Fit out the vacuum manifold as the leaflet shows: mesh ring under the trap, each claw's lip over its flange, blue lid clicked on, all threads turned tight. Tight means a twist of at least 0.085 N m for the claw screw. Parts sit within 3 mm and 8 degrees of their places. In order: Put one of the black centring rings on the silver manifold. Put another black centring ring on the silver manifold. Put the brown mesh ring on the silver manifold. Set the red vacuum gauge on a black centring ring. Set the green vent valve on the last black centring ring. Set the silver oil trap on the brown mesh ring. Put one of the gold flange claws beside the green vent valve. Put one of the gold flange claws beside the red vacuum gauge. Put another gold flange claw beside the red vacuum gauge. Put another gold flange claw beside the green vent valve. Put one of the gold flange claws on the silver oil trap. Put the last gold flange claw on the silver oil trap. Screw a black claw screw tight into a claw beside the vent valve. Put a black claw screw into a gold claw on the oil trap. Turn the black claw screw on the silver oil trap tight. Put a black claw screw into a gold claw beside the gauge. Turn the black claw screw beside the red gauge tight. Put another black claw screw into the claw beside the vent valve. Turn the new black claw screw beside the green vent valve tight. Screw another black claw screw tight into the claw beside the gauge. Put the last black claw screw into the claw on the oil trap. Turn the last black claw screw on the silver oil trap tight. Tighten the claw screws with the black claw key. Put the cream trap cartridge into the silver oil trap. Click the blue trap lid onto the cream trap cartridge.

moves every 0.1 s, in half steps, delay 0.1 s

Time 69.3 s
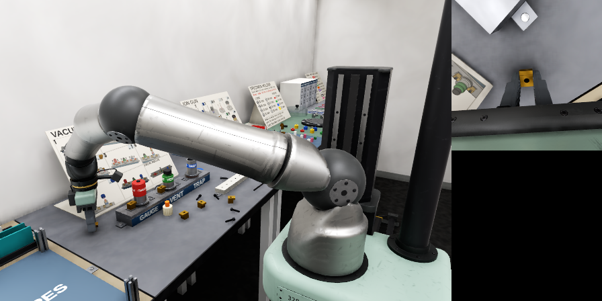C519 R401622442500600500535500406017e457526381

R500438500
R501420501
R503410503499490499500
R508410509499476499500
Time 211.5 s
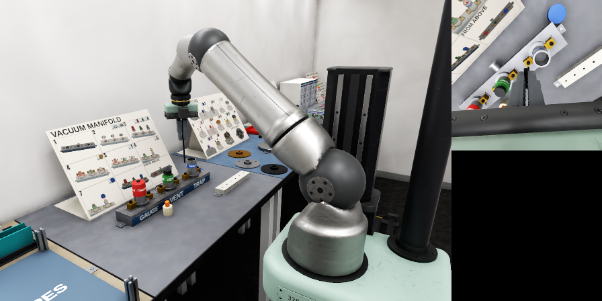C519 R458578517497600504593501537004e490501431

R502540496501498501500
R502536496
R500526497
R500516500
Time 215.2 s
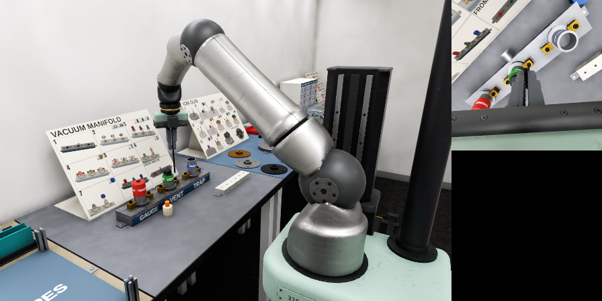C519 R451584504497600504593502537004e487498423

R500514500
R500510500
R500510500
R500506500
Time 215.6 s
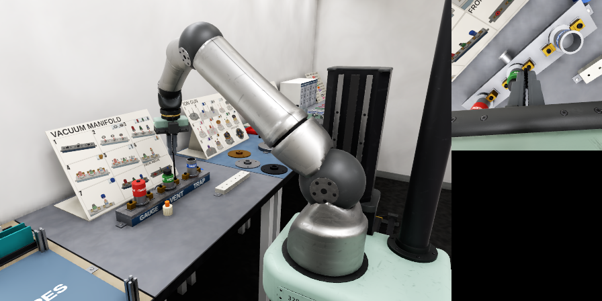C519 R451588504497600504593502537004e486499423

hold
hold
R501502501500516500500
R504502502500532500500
R507502502501538501500
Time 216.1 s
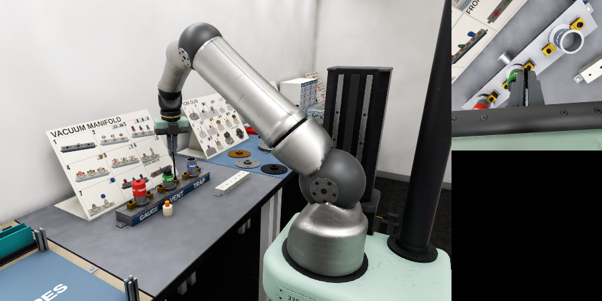C519 R451588504497600504596502529004e485499423

R506502500501538501500
R506502500500538500500
R500500500500498500500
R497500500
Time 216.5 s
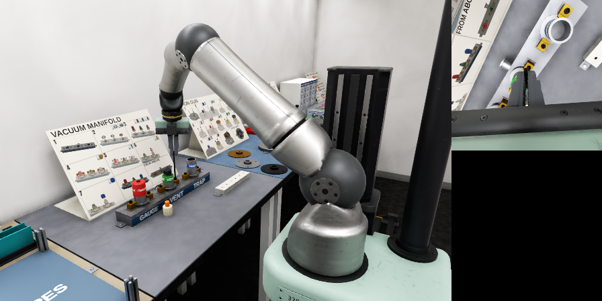C519 R452588505497600506600502506004e485499422

hold
hold
hold
R497500500500488500500
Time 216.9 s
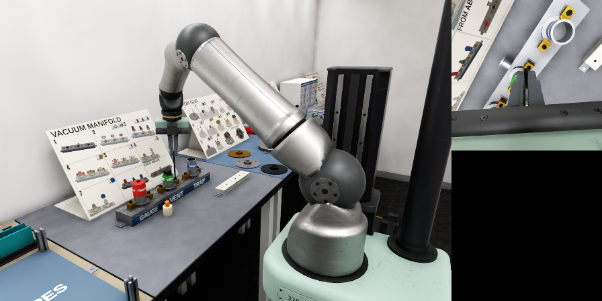C519 R452588505497600505599502513004e485499422

R496498498500476500500
R497482500500482500500
R499462499
R496436496500498500500
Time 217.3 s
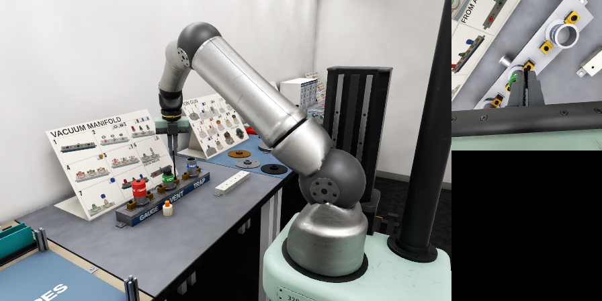C519 R451585505497600505597502524004e486497422

R492422488500494500500
R477434464500486500500
R460460441500478500500
R455494435500476500500
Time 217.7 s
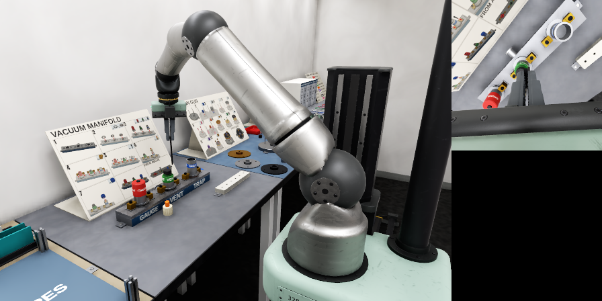C519 R448571499496600505595502532004e489491416

R462518448497480500500
R477532470497488500500
R492538488
R500524497
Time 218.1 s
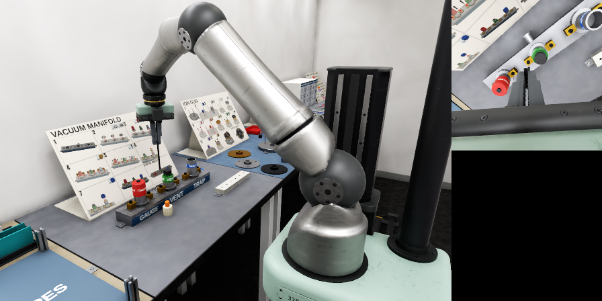C519 R441575489495600503590503543004e487491413

hold
hold
hold
R500518500500502500500
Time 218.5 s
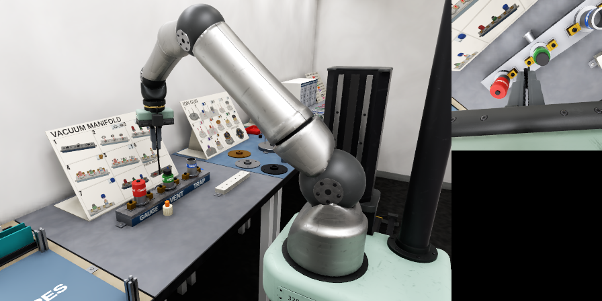C519 R441577489495600503590503543004e487491413

R501534499500504500500
R503540497501504501500
R503536497501504501500
R500526497
